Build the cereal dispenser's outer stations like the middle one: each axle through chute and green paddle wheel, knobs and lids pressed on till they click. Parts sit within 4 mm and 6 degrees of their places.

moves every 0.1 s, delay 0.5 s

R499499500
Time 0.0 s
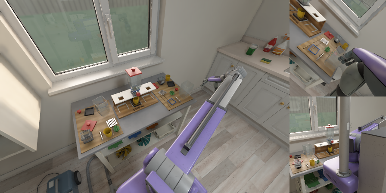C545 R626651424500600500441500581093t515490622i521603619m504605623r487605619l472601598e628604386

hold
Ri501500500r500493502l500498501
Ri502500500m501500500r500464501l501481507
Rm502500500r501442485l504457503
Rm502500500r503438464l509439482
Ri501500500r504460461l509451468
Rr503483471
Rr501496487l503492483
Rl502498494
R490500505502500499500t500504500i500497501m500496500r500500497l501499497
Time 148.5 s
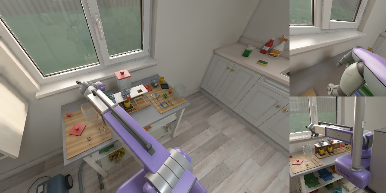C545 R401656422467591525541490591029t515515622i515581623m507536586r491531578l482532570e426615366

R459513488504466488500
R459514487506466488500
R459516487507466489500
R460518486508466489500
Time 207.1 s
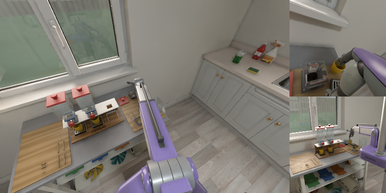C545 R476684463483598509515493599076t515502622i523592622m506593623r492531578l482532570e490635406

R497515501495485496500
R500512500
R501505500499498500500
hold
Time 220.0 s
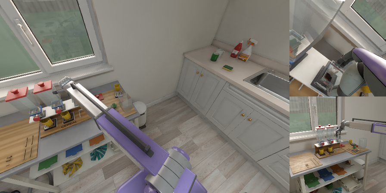C545 R364662410500600498451502587053t516512622i524580623m507580623r492529564l483531557e401612373

R502498500t500493499i500508499m500509499r500501504l500499505
R502490500t499495499m500507499r499501506l500500509
R502482500i500503500l500501510
R502478500i500501500r500500506
R502480500t499501500r500500505
R501486500r500501504
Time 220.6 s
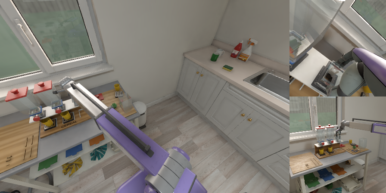C545 R364662410499600497451502587060t516509623i524584623m507583623r492529565l483531556e401612373

Rl500501502
Rr499501502l500501502
Rl500501502
R502499499
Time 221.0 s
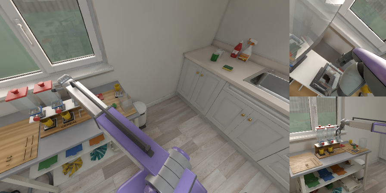C545 R364656410499600497451502587071t515504622i524590623m507590623r492530573l482531566e401607373

Rl500500501
Rl500500501
R502499499
hold
Rl501500501
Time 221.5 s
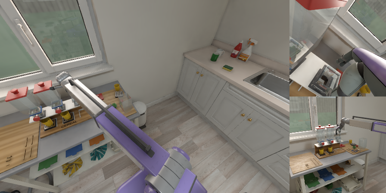C545 R364654410499600497451502587070t515505622i524590623m507590623r491531577l482532569e401605373

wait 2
R519498498499510503500t500496500i500504499m500504500l500500501
R538499496498520506500
R553506494496528508500
R556515493495531507500i500501500
R554526493494532505500
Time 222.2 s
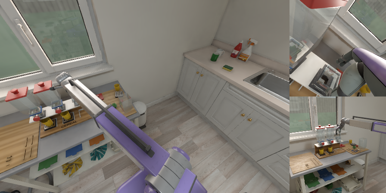C545 R364654410499600497451502587070t515505622i524590623m507590623r491531578l482532570e401606373

R551532493494531503500
R547538493494530501500
R544541493495528499500
R541544493495527497500
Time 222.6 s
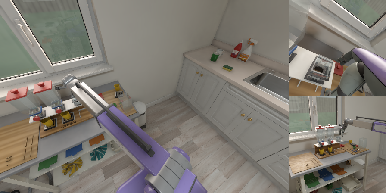C545 R377656408490599495476502597078t515501622i524594622m507594623r491531578l481532570e410607369

R540545493495528496500
R538545493496528495500
R538546493497529493500
R537546493499529491500
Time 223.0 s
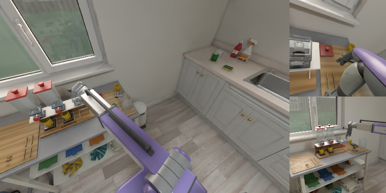C545 R396669406483598493516510598078t515501622i524594622m507594623r491531578l481532570e422616365

R535545494499529490500
R525538496500521492500
R514529498500512495500
R505517498500505497500
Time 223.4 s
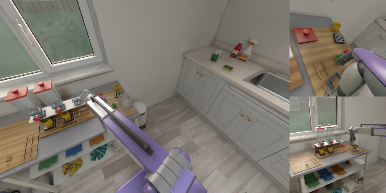C545 R411686403485599493551513585078t515501622i524594622m507594623r491531578l481532570e426629364

R502507499
hold
hold
hold
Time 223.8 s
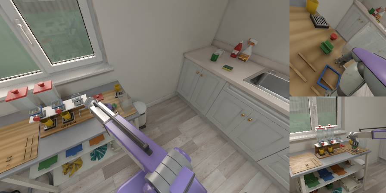C545 R423704401494600496578507563078t515501622i524594622m507594623r491531578l481532570e425647366

hold
R500499500
R500499501
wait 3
R502495501495491505500
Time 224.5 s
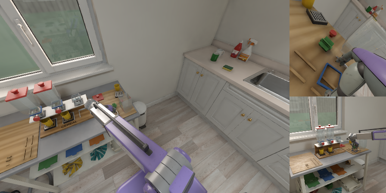C545 R423706401496600496579506562078t515501622i524594622m507594623r491531578l481532570e424649366

R503492503490481509500
R505491504487473512500
R504492504487469513500
R503493502490467514500
R502493501493466515500
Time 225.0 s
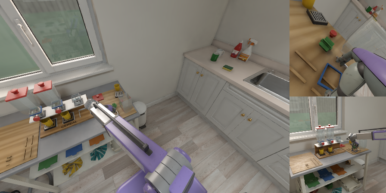C545 R423706401496600496579506562078t515501622i524594622m507594623r491531578l481532570e424649366

R502495500497465515500
R502496499500465515500
R501497498504465515500
R501497498508466514500
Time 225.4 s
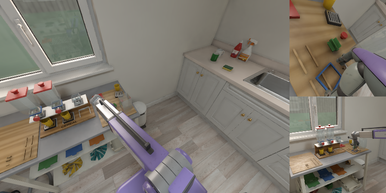C545 R424703402487597478554526580078t515501622i524594622m507594623r491531578l481532570e435643370

R501498497512467514500
R501499497516468513500
R502501496519470512500
R502503496521473510500
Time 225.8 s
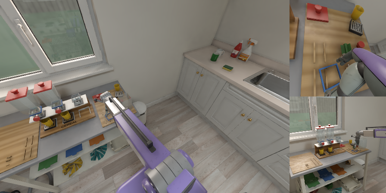C545 R424701402482592465506537593078t515501622i524594622m507594623r491531578l481532570e449641373

R502510496517481507500
R502515497511489504500
R501513498
hold
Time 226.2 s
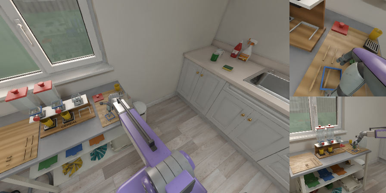C545 R424701401481593469459521589078t515501622i524594622m507594623r491531578l481532570e461644372

hold
hold
R501507500500500501500
R501514499
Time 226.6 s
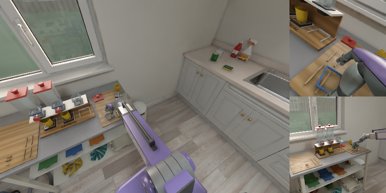C545 R424704401478596485435497576078t515501622i524594622m507594623r491531578l481532570e468651368

R501517499500499501500
R501513499
R501508500
hold
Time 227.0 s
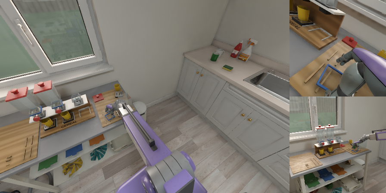C545 R424706400477596486434496575078t515501622i524594622m507594623r491531578l481532570e468652368

hold
R500500500t500501500i500498500m500497500
R500499500t500504500i500495501m500494500
Ri500496501
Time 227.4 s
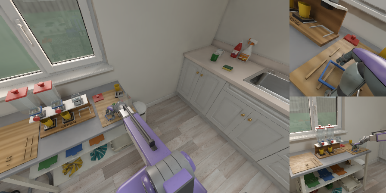C545 R424712400477596486434495575078t515501622i524594622m507594623r491531578l481532570e469657368

Rt500504500i500495500m500495500
Rt499504500i500496500
hold
Ri500498500m500498500l501500500
Rt500502500r501499497l501500498
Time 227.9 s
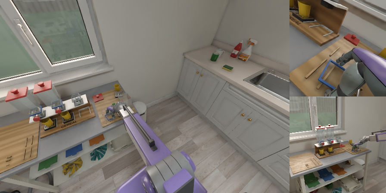C545 R424712400477596485434495575075t515502622i524592622m507592623r491531578l481532570e468658369

Rt500503500i500497500m500497500r501499496l501500497
Rt500503500i500497500m500497500l501500497
Rt500503500r500499496l501500498
Ri500497500m500497500r500500497
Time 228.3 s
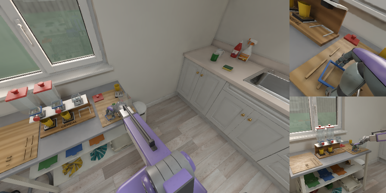C545 R424712400477596486434495575065t515507622i524587623m507587623r491531578l482532570e468658368

hold
Ri500497500r500500499
R501498499m500498500l500500501
R501495499t499501500r500500501l500500502
R501491500t499502500
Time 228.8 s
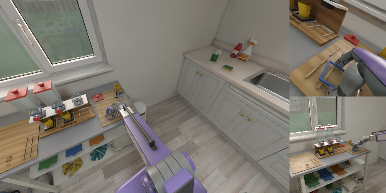C545 R424712400477596486434495575059t515510622i524583623m507583623r492530573l482532566e468658368

R501486500t500502500
R500482501m500498500
R497471503500501500500
R492459507501501500500r499500500l500500501
R485450510502501500500i500499500m500499500
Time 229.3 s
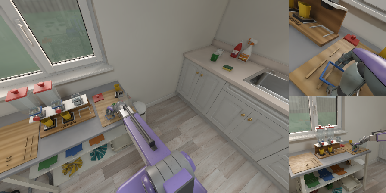C545 R424711400477596486434495575057t515510622i524582623m507582623r492530574l482532566e469657368

R479448511503501500500
R473448511503502499500
R469450511
R464452510502501499500
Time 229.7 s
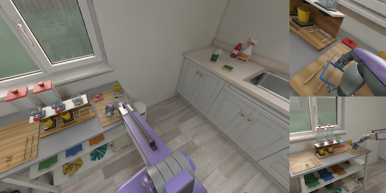C545 R423702401477596486434495575055t515512622i524581623m507581623r492530575l482532567e468651368

R462455509502501499500
R459458507502502499500
R456461506501502499500
R454464505501503498500
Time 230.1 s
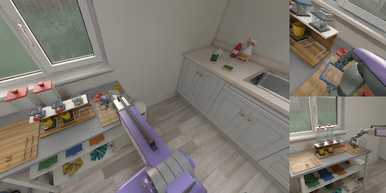C545 R414682405478597490436493576055t515512622i524581623m507581623r491530575l482531567e461636370

R451467504500503498500
R449471503500504497500
R446475502500505497500
R449485500499508495500
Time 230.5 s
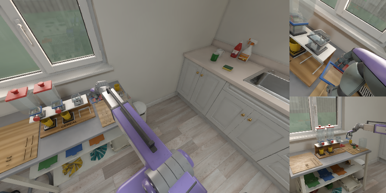C545 R399665409479598492437493577055t515512622i524581623m507581623r491530575l482531567e447621373

R455497498499510495500
R472509498499507496500
R488516499500504498500
R499513500
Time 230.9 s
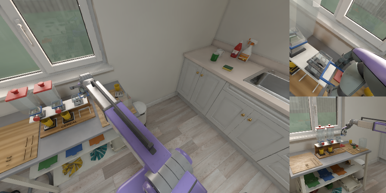C545 R379653411483598493440495580055t515512622i524581623m507581623r491530575l482531567e428609376

R502505500
hold
hold
hold
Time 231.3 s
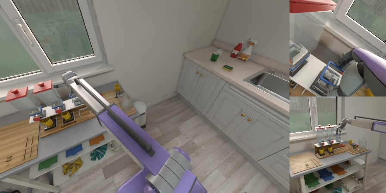C545 R364653410489599493449500586055t515512622i524581623m507581623r491530575l482531567e407605375

hold
R503498500
hold
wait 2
R501499499503500497500
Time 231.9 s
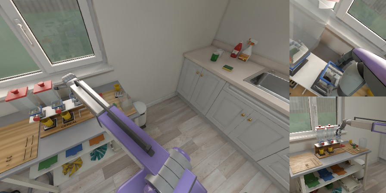C545 R364656410489599494449500586055t515512622i524581623m507581623r491530575l482531567e406609375

R500501498505500493500
R499502497506500492500
R499502498506500492500
R500502499
R501503499
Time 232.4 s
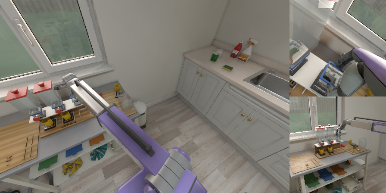C545 R364656410489599494449500586055t515512622i524581623m507581623r491530575l482531567e406608375

R502504499
R502503500
R502501500
hold
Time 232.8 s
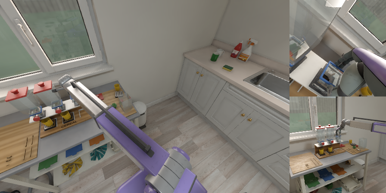C545 R364657410498600501449498586055t515512622i524581623m507581623r491530575l482531567e402609372

hold
R503496499502500503500
R504494497504499506500
R507492495508499511500
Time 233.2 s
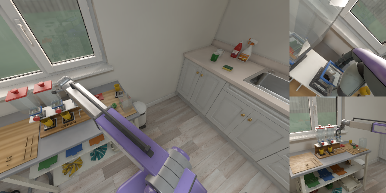C545 R364659410500600502449498586055t515512622i524581623m507581623r491530575l482531567e401610371

R509493493510499514500
R509495493510500514500
R507498495507500511500
R504501497504500507500
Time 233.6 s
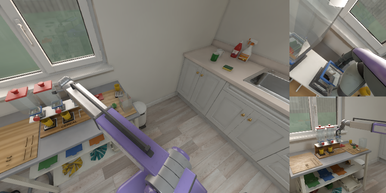C545 R364658410498600504449496586055t515512622i524581623m507581623r491530575l482531567e402611371

R502504499
hold
R500501500
hold
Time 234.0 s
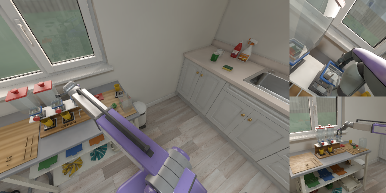C545 R366656408481597515451477584055t515512622i524581623m507581623r491530575l482531567e411614364

R500499499
R500499499502501497500
R500499499503502494500
R499499499504502493500
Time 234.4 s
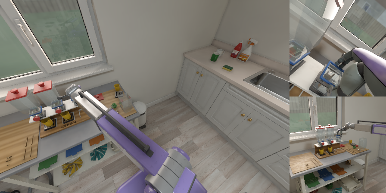C545 R366658408477596517452473583055t515512622i524581623m507581623r491530575l482531567e414618362

R499499499504502493500
R500500499503501495500
Rt500502500i500498501m500498500
R502500500
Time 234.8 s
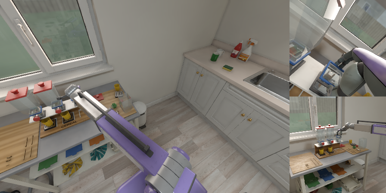C545 R366658407480596519452473583055t515512622i524581623m507581623r491530575l482531567e413618361

Ri500498500
hold
hold
hold
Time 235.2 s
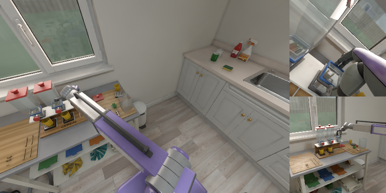C545 R365658407488596524451474583055t515511622i524581623m507581623r491530575l482531567e408618359

Rt500502499m500498499
Rt500501500i500499500m500499500
Rt500501500i500499500m500499500
Rt500501500i500499500m500499500
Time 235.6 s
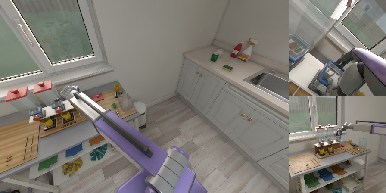C545 R365659407488596524451474583057t515511623i524582623m507582623r491530575l482531567e408618359

Ri500499500m500499500
hold
hold
Rt500507499i499495500r500501503l500501503
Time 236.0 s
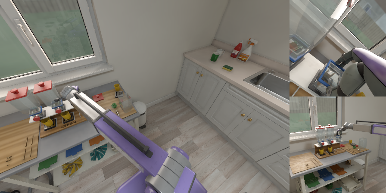C545 R365659407488596523451474583060t515509623i524584623m507584623r491530575l482531567e409618359

Rt500513499i499492501m499495499r500501501l501501502
Rt500519497i499489500m499491498r500499496l501500498
Rt501520497i499487500m499489498r500499496l502499496
Rr500499496
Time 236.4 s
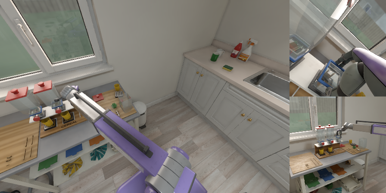C545 R365659407488596523451474583064t515507623i524585623m507585623r491530575l482531567e409618359

Rr500499496l502500496
Rr500499496l501500496
hold
Rr500499496l501500496
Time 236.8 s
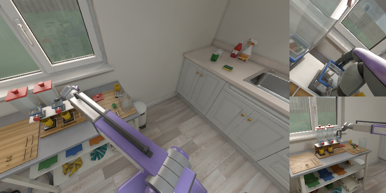C545 R365659407488596523451474583063t515507622i524585623m506586623r491530575l482532567e409618359

R501499501499500501500
R500499504497500501500r500499496l500500497
R499499506495500501500r500500496l500500498
R499499507494500502500
R500500506495500501500
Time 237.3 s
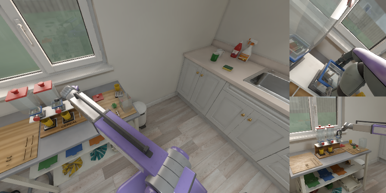C545 R365659407488596523451474583063t515507622i524585623m506585623r492529570l483531561e409618359

R500500504496500500500t500520498r500500497
R500499502497500499500
R500499502497500499500
R500499502497500499500
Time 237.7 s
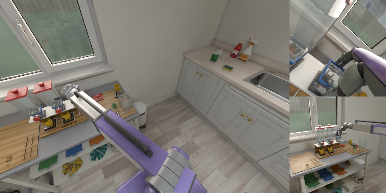C545 R365659409487597519451477584063t515507622i524585623m506585623r492528567l483531558e408617362

R501500502496500498500
R501501502494500497500
R501501502493500496500
R500501502493500496500
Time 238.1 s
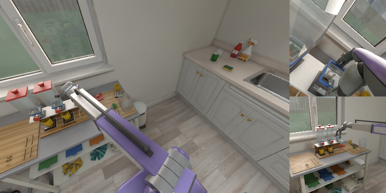C545 R364659410487598514452482586063t514507622i524585623m506585623r492528565l483531557e407616365

R500501501493499496500
R501501501494500497500
R502502500t502521497i499489500m500490499r500501498
R502502499
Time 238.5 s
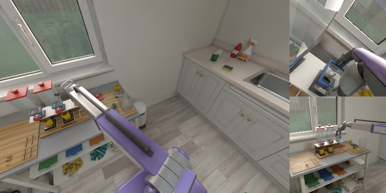C545 R364660411491599506451490587063t514507622i524585623m506585623r492528565l483531557e405614370

R502503498
hold
R502502499
hold
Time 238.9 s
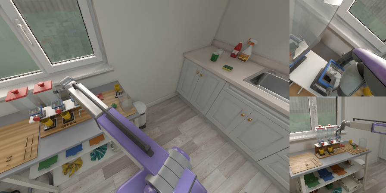C545 R363660411495600499451498587063t514507622i524585623m506585623r492528565l483531557e403612373

hold
R501503500500500499500
R501504500500500498500
R501506499500500497500
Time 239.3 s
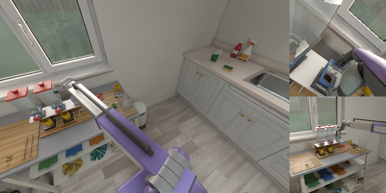C545 R364661411495600499451498587063t515507622i524585623m506586623r492529564l483531557e403612373

R501508499500500497500
R501509500500500497500
R501510500500501496500
R501510500500501496500
R501511500
R501510500500500498500
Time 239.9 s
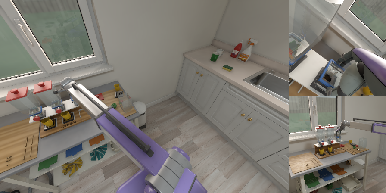C545 R364661411496600500450498587063t515508622i524585623m506586623r492529564l483531557e402613372

R501508500500500498500
hold
hold
R501500501500500500500
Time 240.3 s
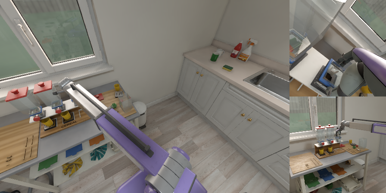C545 R363663411501600500451500587063t515508622i524586623m506586623r492529564l483531557e399614372

hold
hold
hold
R501499500
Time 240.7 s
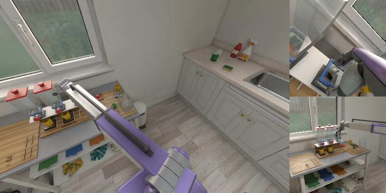C545 R363664411503600501451501587063t515508622i524586623m506586623r492529564l483531557e399614372

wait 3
R501500500t501518498
R502503500t500509499i500494500m500495499r500500499
R502505500499500501500t500499500i500501500m500501500r500500499l500500499
R502506499r499500500l499500500
